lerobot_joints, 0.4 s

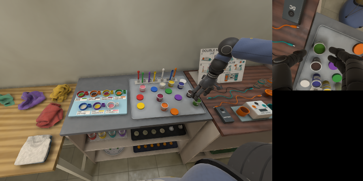R joints 122 83 -132 115 -79 -2 23, 544 -609 89, 0 0 -100, -14 99 0, 70, tips 0 -47 177, 15 45 178, -15 45 178. Torso joints 762. Base. Head -15 46. Camera 132 -31 719, 67 -18 -72, -26 -97 -1
{"j1.pos": 121.7, "j2.pos": 82.7, "j3.pos": -132.3, "j4.pos": 115.3, "j5.pos": -78.7, "j6.pos": -1.5, "j7.pos": 23.2, "grip.pos": 46, "thumb_x.pos": 0.0, "thumb_y.pos": -46.9, "thumb_z.pos": 176.8, "index_x.pos": 15.2, "index_y.pos": 45.4, "index_z.pos": 178.0, "middle_x.pos": -15.2, "middle_y.pos": 45.4, "middle_z.pos": 178.0, "t1.pos": 762.0, "forward.pos": 0.0, "left.pos": 0.0, "turn_left.pos": 0.0, "pan.pos": -15.2, "tilt.pos": 46.0}

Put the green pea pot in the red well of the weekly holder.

{"j1.pos": 121.4, "j2.pos": 82.7, "j3.pos": -132.4, "j4.pos": 115.3, "j5.pos": -78.4, "j6.pos": -2.0, "j7.pos": 23.2, "grip.pos": 46, "thumb_x.pos": 0.0, "thumb_y.pos": -46.8, "thumb_z.pos": 176.8, "index_x.pos": 15.2, "index_y.pos": 45.7, "index_z.pos": 178.0, "middle_x.pos": -15.2, "middle_y.pos": 45.7, "middle_z.pos": 178.0, "t1.pos": 762.0, "forward.pos": 0.0, "left.pos": -0.1, "turn_left.pos": 0.0, "pan.pos": -15.2, "tilt.pos": 46.0}
